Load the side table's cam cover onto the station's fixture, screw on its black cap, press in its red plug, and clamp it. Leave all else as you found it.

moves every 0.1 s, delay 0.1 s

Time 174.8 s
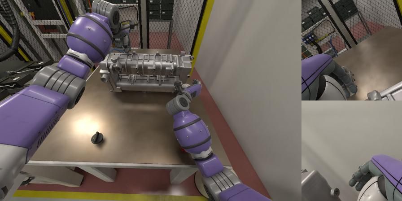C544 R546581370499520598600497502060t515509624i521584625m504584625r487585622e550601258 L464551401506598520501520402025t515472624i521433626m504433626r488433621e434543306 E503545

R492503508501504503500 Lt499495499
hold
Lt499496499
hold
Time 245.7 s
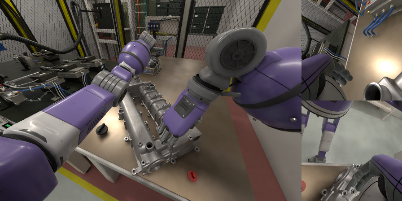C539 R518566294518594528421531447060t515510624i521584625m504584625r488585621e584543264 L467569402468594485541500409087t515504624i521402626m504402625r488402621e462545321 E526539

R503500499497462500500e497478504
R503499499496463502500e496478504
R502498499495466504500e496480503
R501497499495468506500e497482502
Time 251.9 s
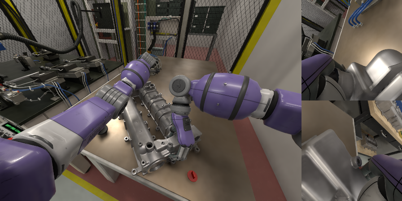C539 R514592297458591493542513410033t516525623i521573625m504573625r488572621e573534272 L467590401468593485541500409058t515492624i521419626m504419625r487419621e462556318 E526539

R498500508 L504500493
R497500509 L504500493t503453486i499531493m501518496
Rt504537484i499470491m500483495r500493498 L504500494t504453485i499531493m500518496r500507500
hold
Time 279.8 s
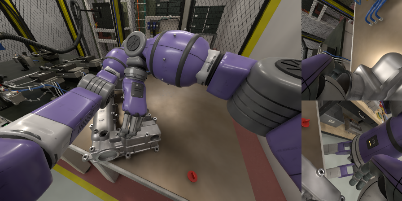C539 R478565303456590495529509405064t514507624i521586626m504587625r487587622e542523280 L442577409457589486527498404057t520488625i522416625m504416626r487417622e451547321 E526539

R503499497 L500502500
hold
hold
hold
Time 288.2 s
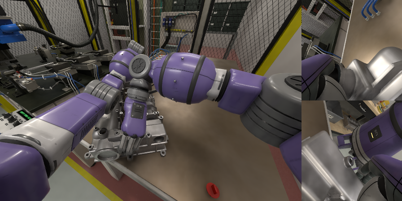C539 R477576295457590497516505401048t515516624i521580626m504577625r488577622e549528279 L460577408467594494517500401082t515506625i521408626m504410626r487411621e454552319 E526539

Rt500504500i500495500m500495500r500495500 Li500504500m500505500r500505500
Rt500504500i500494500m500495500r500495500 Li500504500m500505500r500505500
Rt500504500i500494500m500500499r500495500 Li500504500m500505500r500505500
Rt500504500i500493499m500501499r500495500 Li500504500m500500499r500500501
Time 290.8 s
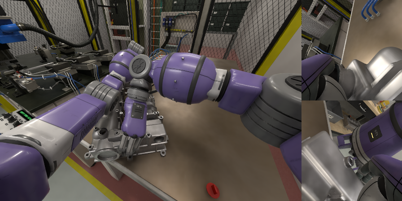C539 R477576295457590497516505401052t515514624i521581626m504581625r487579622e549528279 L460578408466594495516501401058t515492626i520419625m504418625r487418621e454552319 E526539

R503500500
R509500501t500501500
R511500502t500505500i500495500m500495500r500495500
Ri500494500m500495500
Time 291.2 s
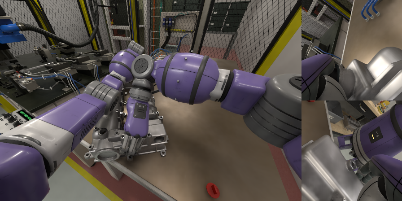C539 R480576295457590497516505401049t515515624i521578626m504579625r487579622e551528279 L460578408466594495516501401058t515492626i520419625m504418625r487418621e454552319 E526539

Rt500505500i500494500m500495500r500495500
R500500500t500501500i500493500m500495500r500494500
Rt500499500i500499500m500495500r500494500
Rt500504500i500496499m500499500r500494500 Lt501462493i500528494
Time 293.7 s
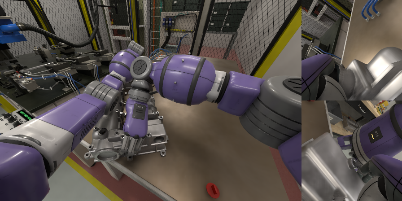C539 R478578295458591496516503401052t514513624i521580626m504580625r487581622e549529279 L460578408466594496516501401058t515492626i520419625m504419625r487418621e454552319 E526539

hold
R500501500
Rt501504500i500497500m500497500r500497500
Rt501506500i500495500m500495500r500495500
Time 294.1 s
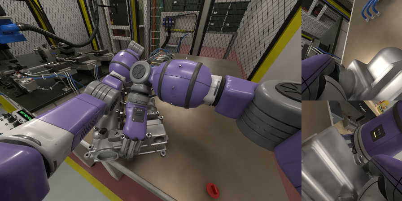C539 R478580295458591496516503401052t515513624i521580626m504580625r487581622e549531279 L460578408466594496516501401058t515492626i520419625m504419625r487418621e454552319 E526539

R500500499i500495500m500495500r500495500
Rt500505500i500494500m500495500r500495500
Rt500499500i500494500m500495500r500495500
Ri500494500m500495500r500494500
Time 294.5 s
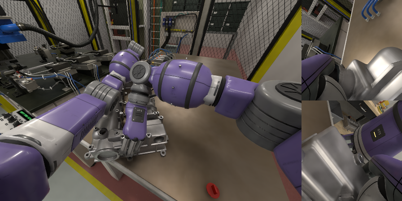C539 R478580295458591496516503401040t515519624i521574626m504574625r487575622e549531279 L460578408466594496516501401058t515492626i520419625m504419625r487418621e454552319 E526539

Rt500508499i499495499m500498500r500494500
Rt502529493i499486496m500495498r500496499
Rt504543484i499477492m501490496r501493498
Rt505542482i499473491m501487495r501491497
Rt505542481i499471490m501484495r501491498
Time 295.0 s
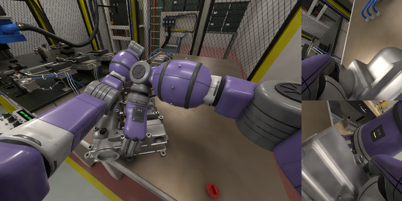C539 R478580295458591496517503401033t515524624i521572625m504572625r487572622e548531279 L460578408466594496516501401058t515492626i520419625m504419625r487418621e454552319 E526539

hold
Rm500485495
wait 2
R500500501 L500500498t500462493m501515497
R499500504 L500500495
R499500506 L501500493
R499500508 L501500491
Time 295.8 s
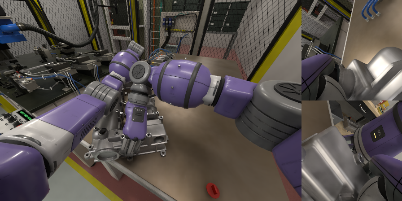C539 R477580295458591495517503402032t516525624i521572625m504572625r487572622e548531279 L460578408466594496516501401058t515491626i521418625m504418625r487418622e454553319 E526539

R499500508 L501500491t503460493i500527495m500515497r501507499
R499500508t505540481r501491498 L501500492
R499500508 L502500492i499530494r500507500
R499500508r501491498 L502501492
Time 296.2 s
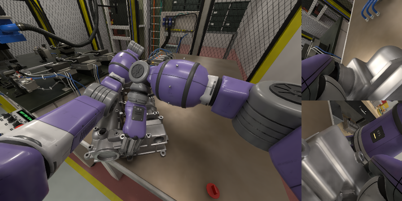C539 R477580296458591494518502402032t516528623i521575626m504575626r487575622e547531279 L460577407467594495516501401058t516487626i521415625m504414625r488414621e453554318 E526539

R499500508 L502501491t502464492r500507500
R499500508r500491498
R499500508 L501501491
R499500508r501492498
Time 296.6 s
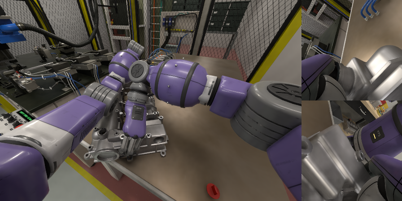C539 R477580296458591493519501402032t516530623i521578626m504578626r487577622e546531279 L460577406467594494516500401058t516485627i521413625m504412625r487412622e453554318 E526539

R499500508 L501501491r500507500
R499500508 L502501490
Rt504535482r500492498
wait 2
Rr501493499
R499499508
R499498509 L502500491
R499497508 L502498491
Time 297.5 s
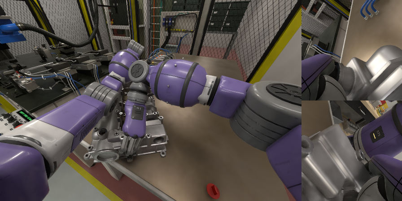C539 R477580296458591493518501402032t516532623i521579626m504579626r487579622e546531279 L460577406467594493517499401058t516484627i521412625m504411625r487411622e453554318 E526539

R499495508 L502497491
R499493508 L502495491
R500491508 L502493492r501507500
R500489509 L502491492
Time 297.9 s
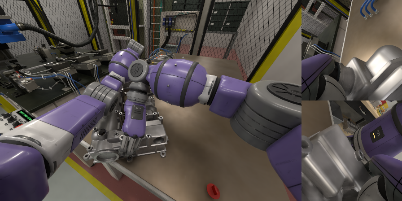C539 R477580296459591494518502402032t516533622i521580626m504580627r488580622e546531279 L460577405467594492517498401058t516484627i521411625m504411626r487411622e453553318 E526539

R500488509 L502490493
R500487508r500492499 L503489493
R500486508 L504488493
R501486508r500493498 L504487493
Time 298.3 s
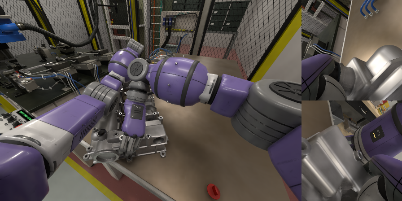C539 R477579296459591495518503402033t516534622i521582626m504582627r488582622e546531279 L459577405467594492517497401058t516484627i521411625m504411626r488410622e453553318 E526539

R501487508
R501488508
L504489493
R500489509 L504489492
hold
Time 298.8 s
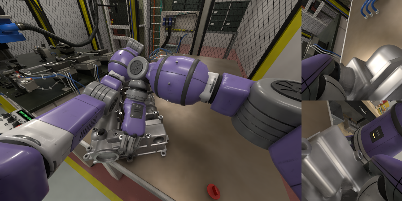C539 R477578296459591495518503402033t517535622i521582626m505582627r487582622e546530278 L459576405467594492517497401058t516483627i521411625m504411626r488410622e453553318 E526539

Lm500522496r500506500
R501489508r500493499
hold
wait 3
L505490494502501500500
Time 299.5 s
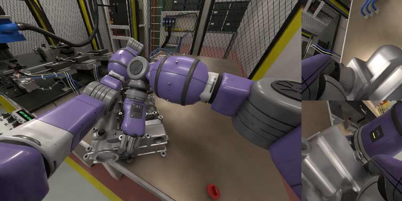C539 R477578296459591496518504402033t517535622i521583626m505583628r487583621e546530278 L459576404467594491517497401058t516483627i521410625m505410626r488410622e453553318 E526539

L505490494501501500500
R501489509 L504489493500500500500
L504490493500500500500
hold
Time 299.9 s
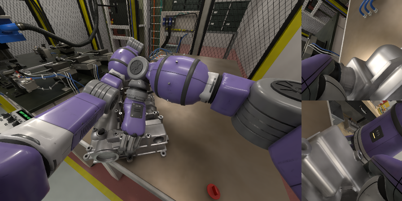C539 R477578296459591496518503402033t517535622i521583626m505583628r487583621e546530279 L459576404467594489517494402058t517482627i521409625m505409626r488409622e454551318 E526539

hold
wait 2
R500489509
hold
hold
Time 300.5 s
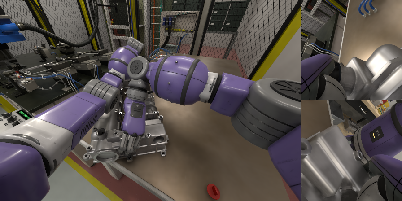C539 R477578297459591495518503402033t517535622i521583626m505583628r487583621e546530279 L459576405467594489517494402058t517481626i521409625m505409626r488409622e454551318 E526539

hold
L504489492
R501488508
R501487508 L504488493
R501487508 L505487493
R500487508 L505487493502500500500
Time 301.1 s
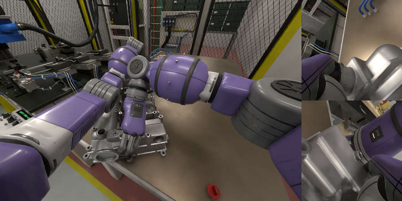C539 R477577297459591496518503402033t517536622i521583626m505583628r487583621e546530279 L459576404467594488517493402058t517481626i521409625m505408626r488408622e454550319 E526539

Lr500506500
hold
R501489508
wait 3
R501489507 L504488494
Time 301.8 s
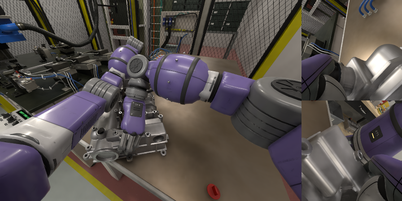C539 R477577297459591496518503402033t517536622i521583626m505583628r487583621e546530279 L460575404468594488517493402058t517481626i521408625m505408626r488408622e454550319 E526539

R501489506 L504488495
R501489505 L504489495
L503489495
hold
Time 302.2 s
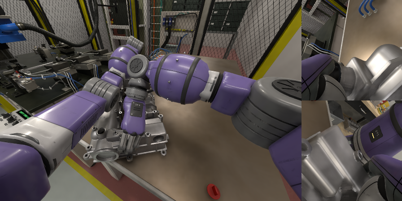C539 R477577296459591496518503402033t517535622i521583626m505583628r487583621e546530278 L460575405468594488516493402058t517481626i521409625m505408626r488408622e455550319 E526539

L503488495
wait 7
R501489506 L503488494
R501489507 L504488493
hold
R500489508 L504489492
hold
hold
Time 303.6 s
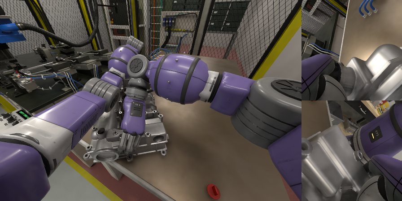C539 R477577297459591495518503402033t517536622i522583626m505583628r487583621e546530279 L460575404468594488516493402058t517481626i521408625m505408626r488408622e454550319 E526539

hold
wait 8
R501488508 L504488493
R501487508 L504486493
R501485508 L504485493
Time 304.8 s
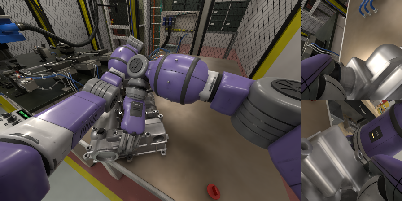C539 R477577297459591496518503402033t517536622i522583626m505583628r487583621e546530279 L459575404468594488517493402058t517481626i521408625m505408626r488408622e454550319 E526539

R501484508 L505483493
R501483508 L505482493
R501482508 L505481493
R501481507 L504480492
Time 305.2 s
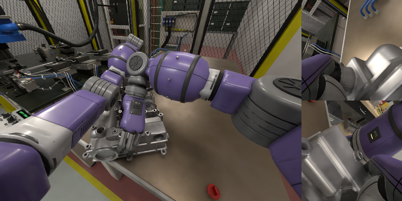C539 R477575297459591496518503402033t517536622i522583626m505583628r487583621e546529278 L460573404468594488517493402058t517481626i521408625m505408626r488408622e455548319 E526539

R501480507500502502500 L504479492
R500480507 L504479492503500501500
R500481508 L504480493
R500482508 L504480493
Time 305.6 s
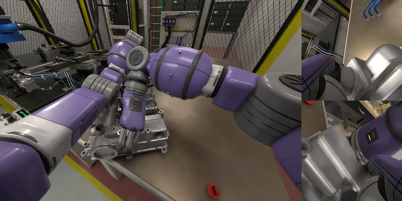C539 R477571297458591496518504402033t517536622i522583626m505583628r487583621e546527278 L460569404467594488517493402058t517481626i521408625m505408626r488408622e455547319 E526539

R501482508 L505480493
R501483507 L505482492
R501484507 L505484492
R501485507 L504485492
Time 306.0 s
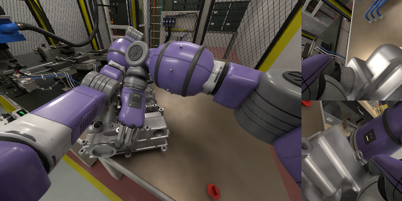C539 R477569297458591496518504402033t517536622i521583626m505583628r487583621e546526278 L460566404467594488516494402058t517480626i521408625m505408626r488408622e455545320 E526539

L504485493
hold
hold
hold
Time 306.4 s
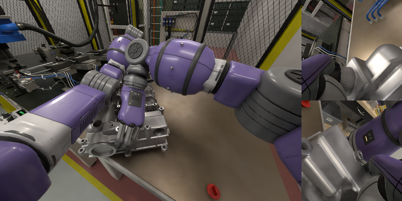C539 R477568297458591496518504402033t517536622i521583626m505583628r487583621e546526278 L460565404467594488516493402058t517480626i521408625m505408626r488408622e455544320 E526539

hold
R501488508
R502487508 L504486493
R502485508 L505484493
R502484508 L505483493
R503483508 L505482493
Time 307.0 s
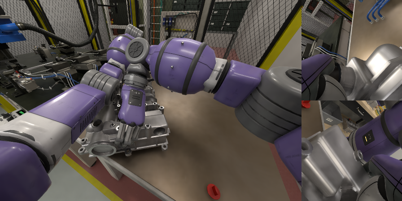C539 R477567297458591496518504402033t517536622i522583626m505583628r487583621e546525278 L460564404467594488517494402058t517480626i521408625m505408626r488408622e456543320 E526539

R503482509 L505481494
R504480510500502502500 L506479494
R504479509 L506478494503499501500
R504479509499501502500 L506478494
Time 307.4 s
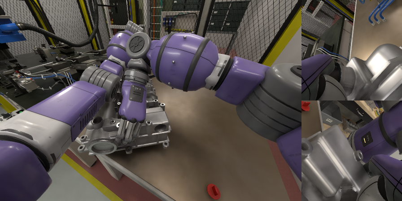C539 R478564297458591496518504402033t517536622i522584626m505583628r487583621e546524278 L460561405467594488517493402058t517480626i521408625m505408626r488408622e457540320 E526539

R504479509 L506478495
R503479509 L505479495
R503480509 L505478495
R503482508 L505480494
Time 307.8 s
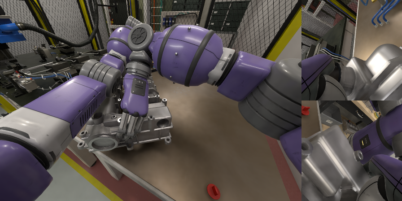C539 R479560298457590496519504402033t517536622i522584626m505584628r487583621e546522278 L460557406467594488518494402058t517480626i521408625m505408626r488408622e458536320 E526539

R503483508 L506481494503500501500
R502485508 L506483494
R502486507 L506483494
L505486494
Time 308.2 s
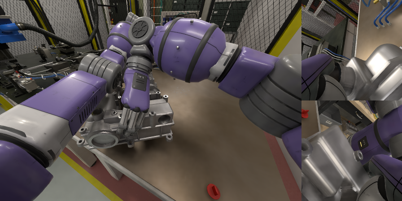C539 R480557299457590495519504402033t517536622i522584626m505584628r487584621e546521278 L460554406467593488518493402058t517480626i521408625m505408626r488407622e459532320 E526539

hold
R501489507
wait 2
L505487493
hold
B499500499
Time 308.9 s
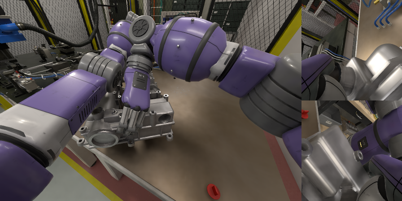C539 R480556299457590495519504402033t517536622i522584626m505584628r487584621e546521278 L461554406467593488518494402058t517480626i521408625m505408626r488408622e460531320 E526539

B492502496
B479506490
B463511482
R497488502500502501500 B451515477
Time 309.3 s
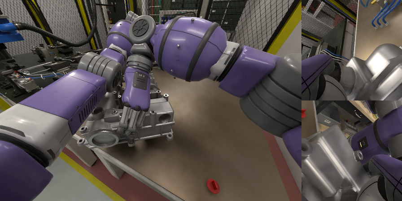C539 R480557299457590495519504402033t517536622i522584626m505584628r487584621e546521279 L460555406466593487518493402058t517480626i521408625m505408626r488407622e459531320 E526539

B446517474
B444518473
B449516474
B458513480
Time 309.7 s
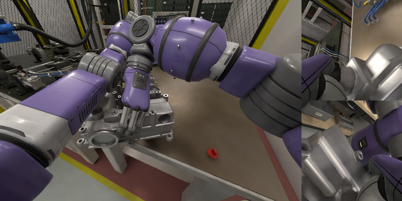C539 R480556299457590496520504402033t517536622i522584626m505584628r487584621e547521281 L461554406467593488518494402058t517480626i521408625m505408626r488407622e460531323 E526539

B472509486
B487504493
hold
hold
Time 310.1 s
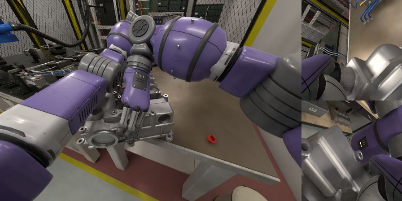C539 R480556299457590496519505402033t517536622i522584626m505584628r487584621e547521279 L461554406467594488518494402058t517480626i521408625m505408626r488408622e460532321 E526539

hold
hold
hold
hold
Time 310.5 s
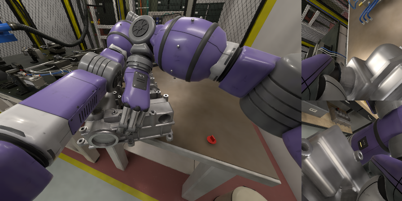C539 R480556299457590496520504402033t517536622i522584626m505584628r487584621e546521278 L461554406467593488518493402058t517480626i521408625m505408626r488407622e460531320 E526539

hold
hold
hold
hold
